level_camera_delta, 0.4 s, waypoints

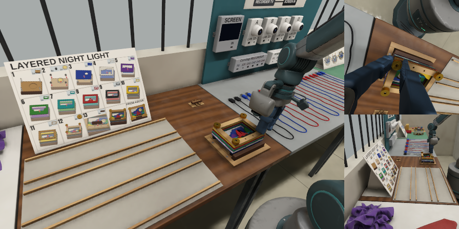R 332 418 511, -12 99 -9, -81 -15 -57, 22. Base. Camera 503, 3 59 81, 100 -5 0

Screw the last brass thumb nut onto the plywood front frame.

R497501511500613499478 B500500500
